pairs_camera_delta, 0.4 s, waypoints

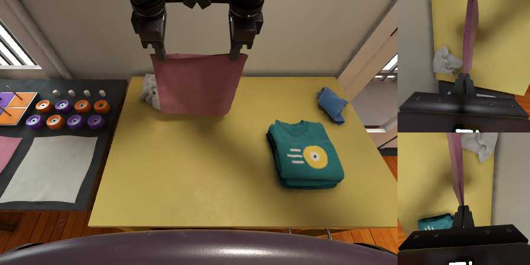R 96 -215 522, 0 37 93, 0 -93 37, 3. L -103 -215 521, 1 38 93, -1 93 -38, 4. Base. Head 0 56. Camera 1416, 0 -55 -83

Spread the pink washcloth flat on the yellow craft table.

R: position x=+1 y=+0 z=+0 rotation rx=+0.1 ry=+0.1 rz=+0.0 grip=-3 | L: position x=+0 y=+0 z=+0 rotation rx=+0.2 ry=-0.2 rz=+0.0 grip=-4 | base forward=+0 left=+0 turn_left=+0.0
